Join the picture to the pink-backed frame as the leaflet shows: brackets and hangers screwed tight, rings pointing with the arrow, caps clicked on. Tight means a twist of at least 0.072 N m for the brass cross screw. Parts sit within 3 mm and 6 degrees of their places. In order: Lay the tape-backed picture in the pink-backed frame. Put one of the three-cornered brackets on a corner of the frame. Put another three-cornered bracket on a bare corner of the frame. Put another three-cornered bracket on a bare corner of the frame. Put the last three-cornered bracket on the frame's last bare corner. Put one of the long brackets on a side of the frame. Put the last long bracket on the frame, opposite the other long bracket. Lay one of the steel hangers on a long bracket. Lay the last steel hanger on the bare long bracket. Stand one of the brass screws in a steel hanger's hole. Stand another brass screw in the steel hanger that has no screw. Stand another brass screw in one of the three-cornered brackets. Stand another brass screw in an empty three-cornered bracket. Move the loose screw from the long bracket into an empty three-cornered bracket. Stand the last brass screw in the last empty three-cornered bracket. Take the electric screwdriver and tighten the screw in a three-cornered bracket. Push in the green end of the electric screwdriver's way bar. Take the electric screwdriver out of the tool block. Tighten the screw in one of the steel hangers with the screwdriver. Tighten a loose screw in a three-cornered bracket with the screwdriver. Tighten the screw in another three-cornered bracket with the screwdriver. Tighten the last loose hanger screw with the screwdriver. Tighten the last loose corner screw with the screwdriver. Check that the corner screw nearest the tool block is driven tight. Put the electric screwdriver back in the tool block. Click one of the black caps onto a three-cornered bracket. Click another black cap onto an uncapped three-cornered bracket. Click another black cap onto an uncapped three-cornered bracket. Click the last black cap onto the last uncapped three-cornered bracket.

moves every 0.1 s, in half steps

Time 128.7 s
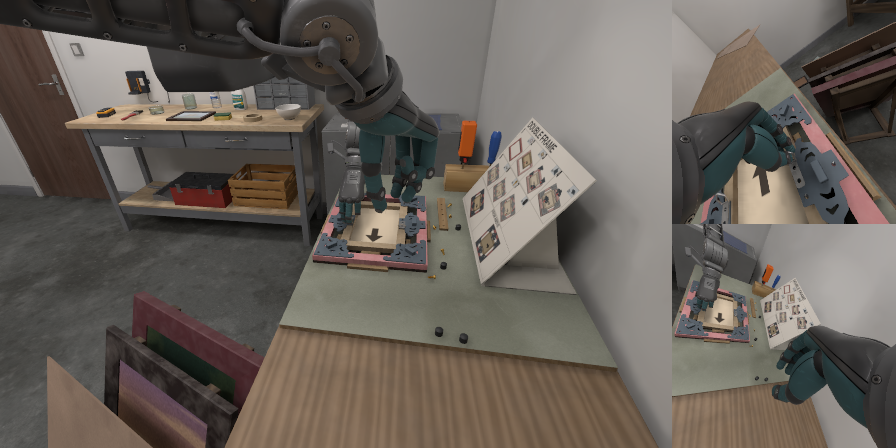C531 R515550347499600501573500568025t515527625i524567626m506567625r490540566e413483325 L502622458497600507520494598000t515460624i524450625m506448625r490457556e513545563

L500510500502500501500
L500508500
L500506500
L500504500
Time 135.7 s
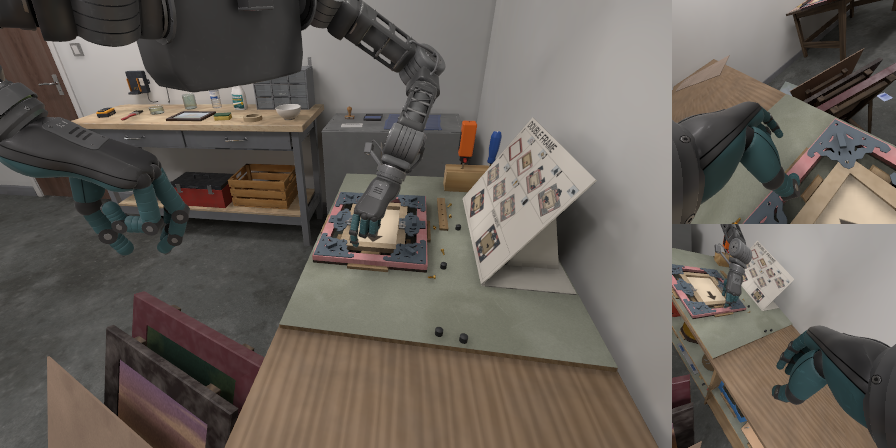C531 R447550327500600501597500523025t515527625i524567626m506567625r490540566e347483359 L514612421488598513553496584039t515490617i515415619m506456575r490460566e559537515

L608524462506472516500t501490487i501511486
L605528463505472518500t501488492i501510492
L604536464503474517500t501490497i501510498
L601540465503474517500t501491499i501506499
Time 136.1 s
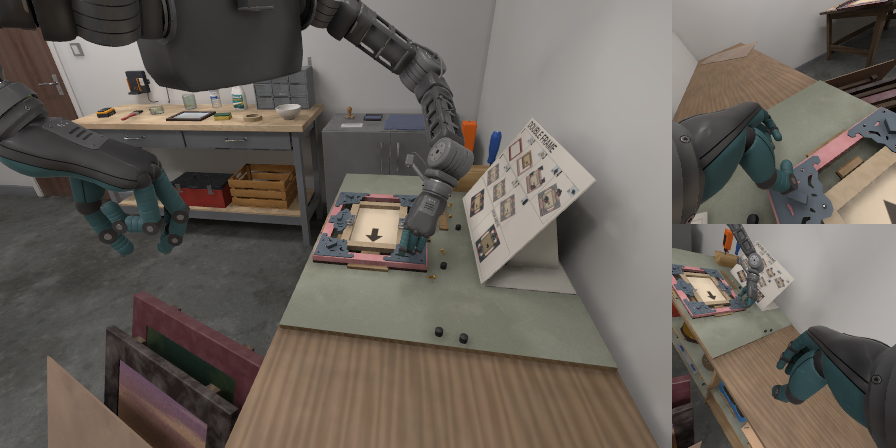C531 R447550327500600501597500523025t515527625i524567626m506567625r490540566e347483359 L536618413473595513536498593019t517476607i517430608m506456575r490460566e559538512

L596550469503474517500t500499499i500501499m500500499r500500499
L588558470502476516500t500502500i501505500r500500501
L568560478501480513500t500500501i500501500r500500501
L546556485500484510500t500501499i501504499r500500499
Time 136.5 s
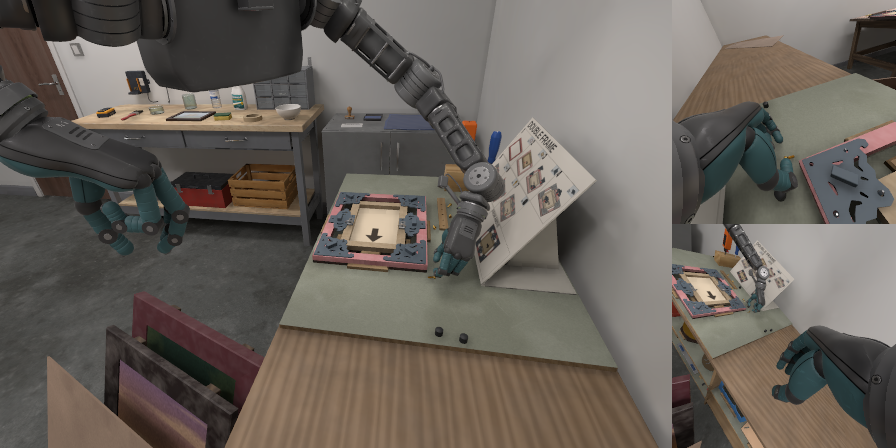C531 R447550327500600501597500523025t515527625i524567626m506567625r490540566e347483359 L551630407460591509521500598016t517475607i517433607m506456574r490460567e554544502

L523536494t500497500i500503500m500500501r500500499
L508514498t501496500
Lr500500501
Lt500500499
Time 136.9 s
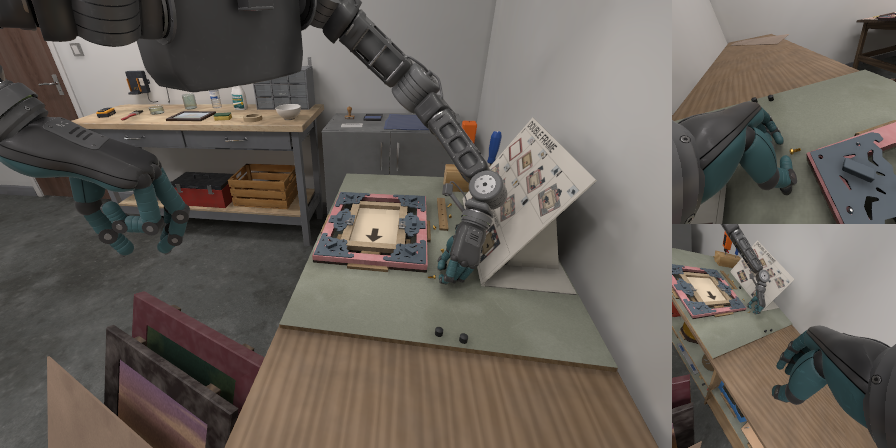C531 R447550327500600501597500523025t515527625i524567626m506567625r490540566e347483359 L553633407459591508519500598011t518472607i518435608m506456574r490460566e552547498

Lt500498499i501504499m500500498r500500499
Lt500501500i500501500m500501500r500499500
Lt500497500i500503499m500500499r500500499
Lt500499500i499498500m500500501r500500501
Lt500499500
